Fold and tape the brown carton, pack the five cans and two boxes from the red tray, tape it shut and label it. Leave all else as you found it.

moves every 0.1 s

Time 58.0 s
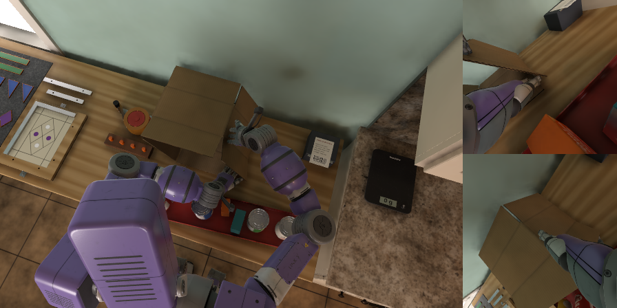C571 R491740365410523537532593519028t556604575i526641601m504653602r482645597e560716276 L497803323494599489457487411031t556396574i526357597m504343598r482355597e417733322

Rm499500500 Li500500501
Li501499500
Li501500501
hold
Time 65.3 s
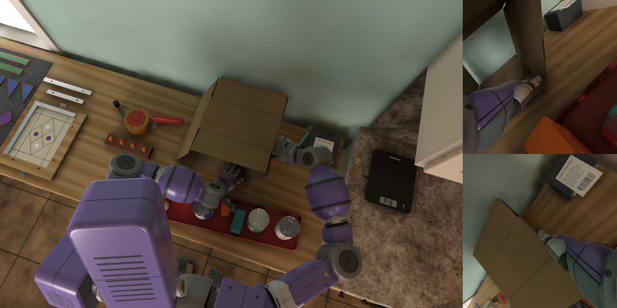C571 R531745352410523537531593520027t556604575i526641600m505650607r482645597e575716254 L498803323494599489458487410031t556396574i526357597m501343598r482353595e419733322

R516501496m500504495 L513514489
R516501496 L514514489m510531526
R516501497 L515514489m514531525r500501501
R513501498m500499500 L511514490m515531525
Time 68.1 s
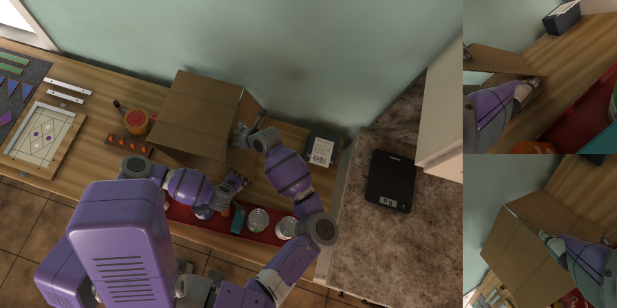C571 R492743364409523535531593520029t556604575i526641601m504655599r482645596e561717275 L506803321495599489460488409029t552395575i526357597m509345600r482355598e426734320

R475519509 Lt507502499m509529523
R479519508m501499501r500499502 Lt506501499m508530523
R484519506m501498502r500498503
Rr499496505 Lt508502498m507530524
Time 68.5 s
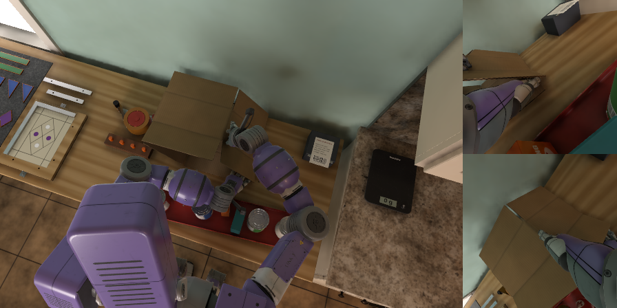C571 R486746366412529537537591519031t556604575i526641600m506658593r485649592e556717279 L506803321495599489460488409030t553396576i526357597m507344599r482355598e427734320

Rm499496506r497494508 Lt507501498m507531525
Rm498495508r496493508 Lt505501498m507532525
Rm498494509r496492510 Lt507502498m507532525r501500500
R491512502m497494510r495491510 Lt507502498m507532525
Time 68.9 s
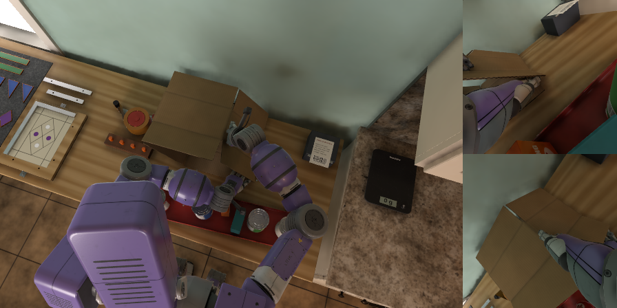C571 R486747366413531537540590518031t556604575i526641600m506659593r486649592e555716280 L506803321495599490460488409030t554396575i526356597m506344599r482355598e426734320

R491516502m497493510 Lt508502498m507532525
R491520502m497493510r494490511
R490523501m497493509r494490510
R489526502m496493509r493490510 Lm507531525
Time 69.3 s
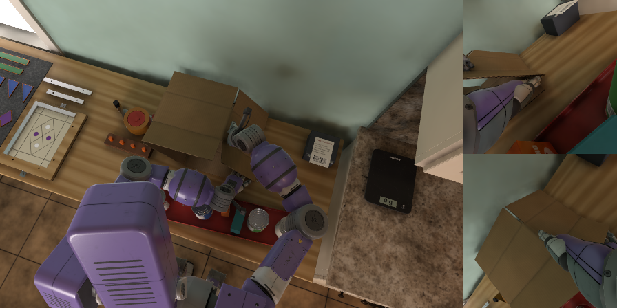C571 R487748367413533538542589518031t556604575i526641600m506658596r486646595e555716280 L506803321494599490459488409031t556396574i526356597m505344599r483355598e427734320

R488524501501496513500m496492511
Rm496491511r492491509 Lm507531525
Rm495489512r491491509 Lm507532525
Rm495489512
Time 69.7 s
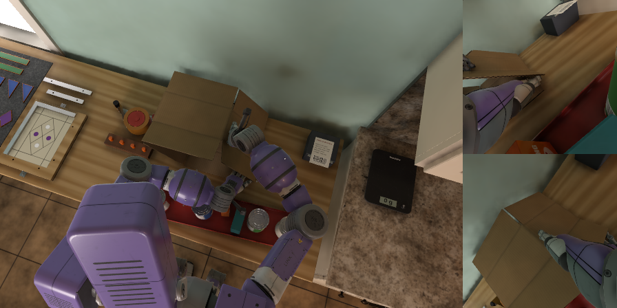C571 R488749367415535538544588518029t555604575i526641600m506655601r486643599e555716280 L506803320494599489459488410031t556396574i526356597m504344599r483355597e427734320

Rr490493507
Rm495490510r489495505
Rm495489511r488496503 Lt505501498
Rr488495504
Rm496490509
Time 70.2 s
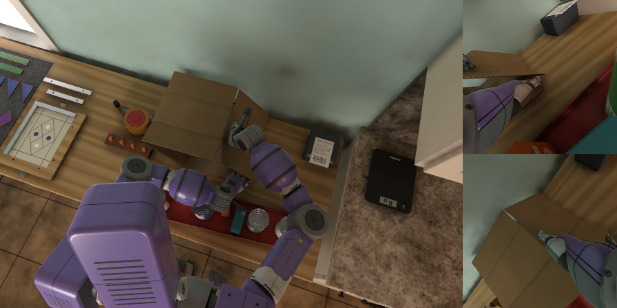C571 R488749367415536538544588518029t555604575i526641600m504654602r484642601e555716280 L506803320494599490459488410031t556396574i526356597m504344599r483355598e427734320

Rr488496503
Rm496491509
Rr487498500
Lt504501499
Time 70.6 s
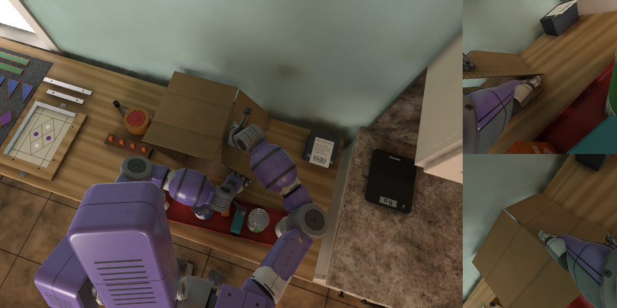C571 R488749367414535538544588518029t556604575i526641600m504655600r484642600e555716280 L506803321494599490459488410031t557396574i526356597m504344599r483355598e427734320

Rm497490510
Rm497489511r487498501
hold
Rm498488512r486498500
Rr486499499
Lt503501498
Rm499487513 Lm509531524
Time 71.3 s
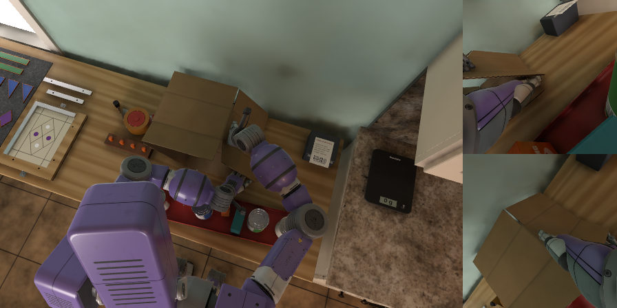C571 R488749367414535538544588518029t556604575i526641600m503655600r483643599e555716280 L506803320494599489459488410031t556396574i526356597m504345599r483355598e427734320

hold
Rm499486514r486499499 Lt502500499
Rm500486514 Lt507502499
Rm500485514r485499499
Rm500485515r485500498 Lt505501499
Rm500484515
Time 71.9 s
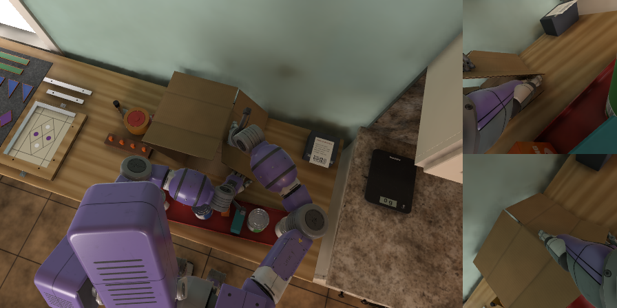C571 R488749367414535538544588519029t556604575i526641600m503655600r483643599e555716280 L506803321494599489459488410031t558397574i526356597m504345599r483355598e427734321

Rm501484515 Lt502500499
Rm501484516 Lt500500499
Rr485500498
Rm502483516 Lt500499499
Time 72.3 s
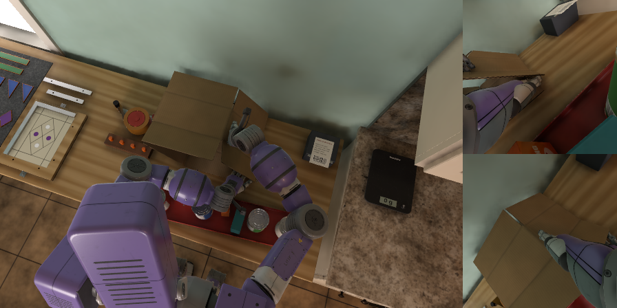C571 R488749367414535538544588519029t556604575i526641600m503655600r483644599e555716280 L506803320494599489459488410031t556397575i526356597m504345599r483355598e427734321

Rm502482517r485501497
hold
Rm502482517
Rm502482517r488500498 Lt501499498m510531525
hold
Rm501481518r489500498 Lm510532525
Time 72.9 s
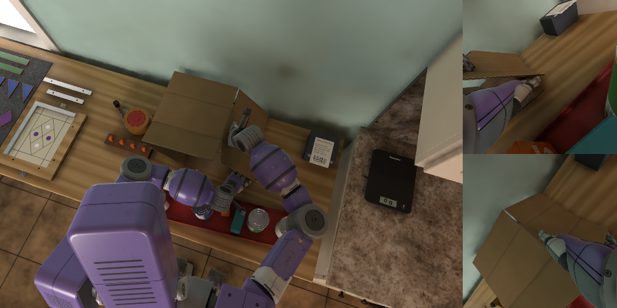C571 R488749367415535539544588518029t556604575i526641600m505655601r479647595e555716280 L506803320494599489459488410031t556396575i526356597m504344599r483355597e427734320

Rm501481518 Lm510532525
Rr491499499 Lt503500498
hold
Rm501482517r492499499
Rr493497502
Rm500482516
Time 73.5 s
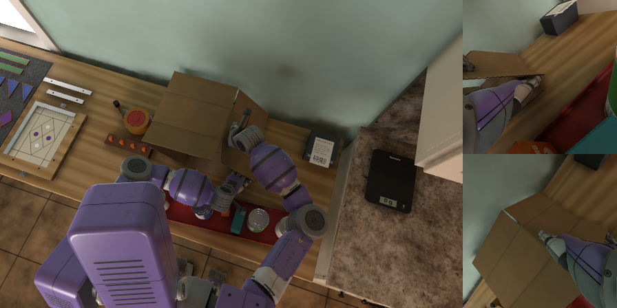C571 R488749367415535539544588517029t556604575i526641600m506654602r479647594e555716280 L506803320494599489459488410031t556396574i526356597m504344599r483355597e427734320

Rr494498502
Rm499482516r495498502 Lm511532525
Rm499481516r495497503
Rr496496504
Rm498481516r496496504 Lt502500498r499500500
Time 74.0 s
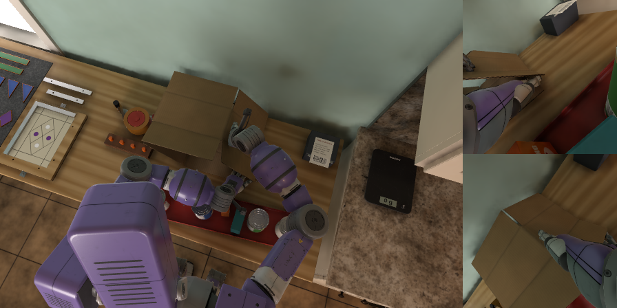C571 R488749367415536539545588517028t556604575i526641600m506653602r479646595e555716280 L506803320494599489459488410031t556396574i526356597m504344599r483355597e427734320

Rr497496504
Rm497481516r497496504
Rr498496504
Rm496481516r498496505 Lt501500498
Rm496482516
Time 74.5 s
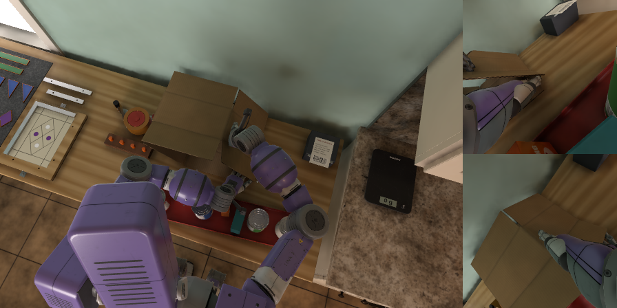C571 R489750366415536539545588517028t555604575i526641600m506652603r480645597e555716280 L506803320494599489459488410031t556396574i526356597m504344599r482355597e427734320

Rr499496505 Lt503500498
Rr499496504 Lt505501499
Rm495482516r499497503
Rr499496504 Lt502500499m511532525
Rm494483515r500496504
Rr500496505 Lt500499498
Lt499499498
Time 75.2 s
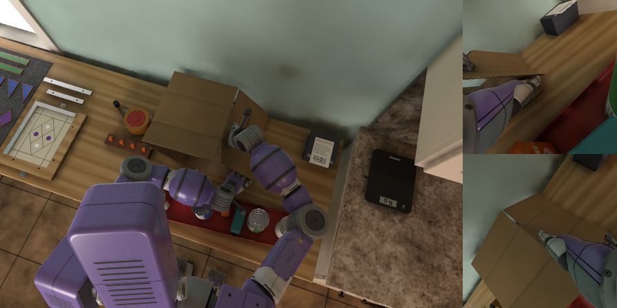C571 R488750366415536539545588517028t556604575i526641600m506653603r481645597e555716280 L506803320494599489459488410031t556396574i526356597m504344599r482355597e427734320

Rm493483515
Rr500496504 Lt501500499
Rr501497503 Lt499499499
Rm492483515 Lt503500499
Rr501496505 Lt502500499
Ri500500499 Lt501500499
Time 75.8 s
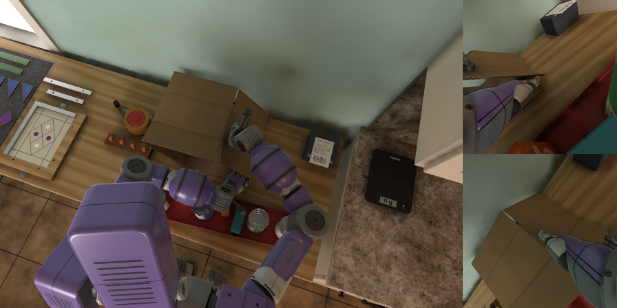C571 R488749367415536539545588517029t556604575i526641600m506653602r482645597e555716280 L506803320494599489459488410030t555396574i526356597m504344599r482355597e427734320

Rm491483515r501495505 Lt498499499
hold
Ri501504495 Lt499499499
Rr500497503 Lt499499499
R485517500m491483515r500497503
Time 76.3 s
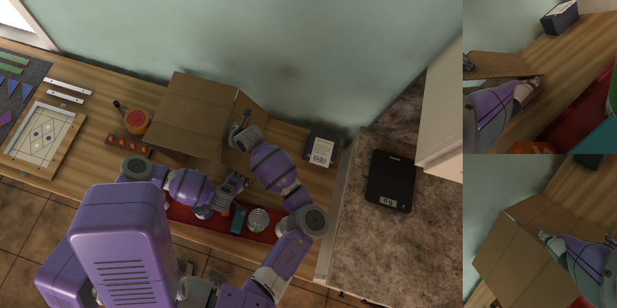C571 R488749367415536539545588517028t556604575i526640601m505653602r483644598e555716280 L506803320494599489459488410030t553395574i526356597m504344599r482355597e427734320

R498505496 Lt499499499
R513491492m490484514
R528480488501495515500r499498502e523503475
R540475486r499502498e525496473
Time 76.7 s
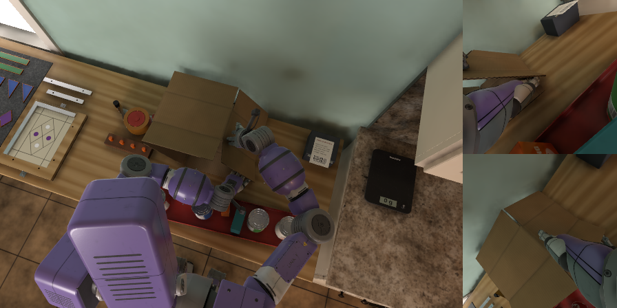C571 R493745364411528535536591519021t555604575i526641601m497639615r483641601e561717275 L506803321495599490459488410029t551395574i526356597m506345600r482355597e426734321

R549479486m505507494r499504497e524494473
R550486486m508512490e521495474 Lt502500500
R551494487m507511491r500501498e518497474
R552501486m503509492r500501498e516499475 Lt502501500m508531524
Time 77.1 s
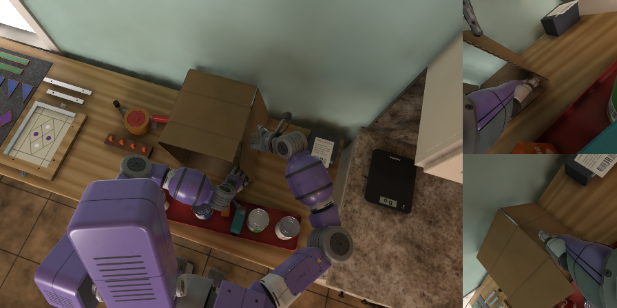C571 R513737357409523535531593520026t556604575i527641601m503648607r482645598e570714264 L506803321495599489459488410028t552395574i526356597m506346601r482355597e427734321

R552510486m501505495r500500499e513502476 Lt502501500m508530523
R549517487e510504479 Lt502502500m508530523
R547522488m501502497e508505481 Lt503501500m508530523
R544526489m500502497e506506484
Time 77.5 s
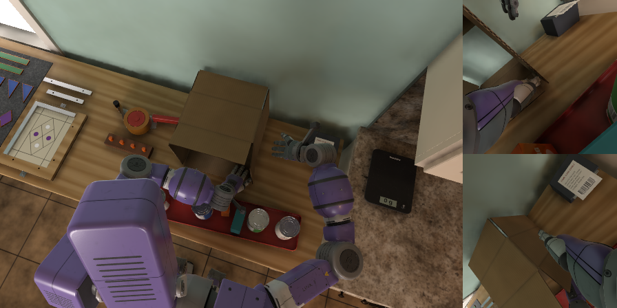C571 R534742351409523534531593520028t555604575i527641601m504652604r482645597e575715254 L506803321495599489459488410030t554396574i526356597m505346601r482355597e427734321

R528519493m500502498
hold
R501503501m500503497
Rm500502497
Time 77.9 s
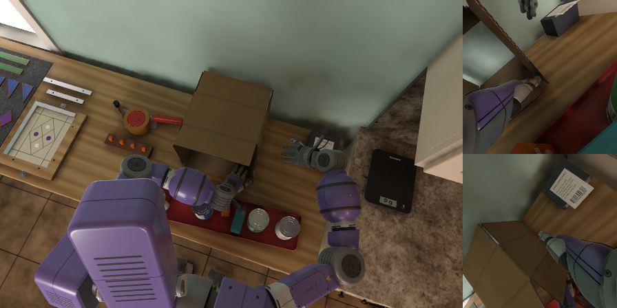C571 R541746349409522534531593521028t555604575i527641601m504654602r482645597e576716252 L506803321495599489459488410030t555396574i526356597m505346601r482355597e427734321

hold
Rm500499500 Lm508529523
R501503502m500499501
R500503502
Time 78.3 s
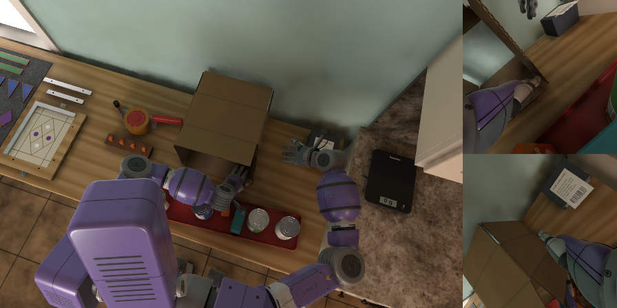C571 R541746349409523534531593520028t555604575i527641601m504653602r482645597e576716252 L506803321495599489459488410030t556396574i526356597m504346601r482355597e427734321

hold
hold
hold
L495502494
